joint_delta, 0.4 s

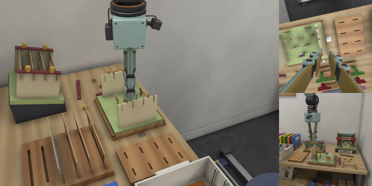R joints 26 44 109 0 27 -6, 692 -320 187, 0 0 -100, 33 94 0, 23. Torso joints 237. Base. Camera 921 273 639, -32 -74 -59, -92 40 1

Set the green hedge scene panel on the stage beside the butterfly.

R482514467508516678500 B500500500
